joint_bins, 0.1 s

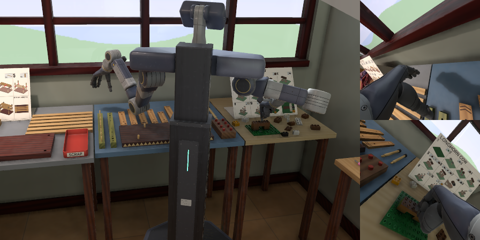R joints 104 83 -110 116 84 -31 -13, 393 -335 73, 13 6 -99, 92 36 14, 0, tips 21 44 80, 18 47 124, 7 43 74, -10 40 66, -22 39 60. L joints 34 48 16 90 -19 -98 3, 434 580 167, 0 0 -100, -50 -87 0, 96, tips 15 12 123, 21 -106 124, 4 -106 125, -13 -107 122, -28 -104 102. Torso joints 524. Base. Camera -1414 -141 804, 91 13 -39, 16 -99 3

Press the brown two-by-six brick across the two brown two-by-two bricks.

128 127 127 127 127 129 128 0 128 128 128 128 128 128 128 128 128 128 128 128 128 128 128 128 128 128 128 128 128 128 255 128 128 128 128 128 128 128 128 128 128 128 128 128 128 128 128 128 128 128
